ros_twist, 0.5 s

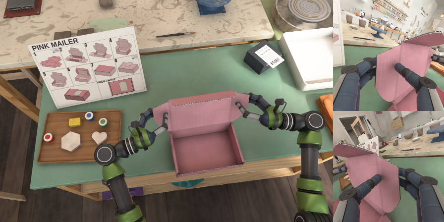R 704 -148 1034, 73 67 -14, 63 -73 -26, 27, tips 0 -22 145, 12 22 146, -12 20 147. L 695 167 1033, 77 -62 -14, -58 -78 26, 25, tips 0 21 146, 12 -20 147, -12 -21 146. Base. Camera 318 165 1828, 44 -3 -90, -12 -99 -3

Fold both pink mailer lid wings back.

right_twist: {linear: {x: -0.015, y: 0.003, z: 0.006}, angular: {x: 0.00, y: 0.00, z: 0.00}}
right_gripper: {position: 0.012}
right_thumb: {thumb_x: 0.000, thumb_y: 0.012, thumb_z: 0.000}
right_index: {index_x: 0.000, index_y: -0.011, index_z: 0.000}
right_middle: {middle_x: 0.000, middle_y: -0.014, middle_z: 0.000}
left_twist: {linear: {x: -0.019, y: -0.005, z: 0.009}, angular: {x: 0.00, y: 0.00, z: 0.00}}
left_gripper: {position: 0.008}
left_thumb: {thumb_x: 0.000, thumb_y: -0.015, thumb_z: 0.000}
left_index: {index_x: 0.000, index_y: 0.013, index_z: 0.000}
left_middle: {middle_x: 0.000, middle_y: 0.014, middle_z: 0.000}
cmd_vel: {linear: {x: 0.000, y: 0.000}, angular: {z: 0.000}}
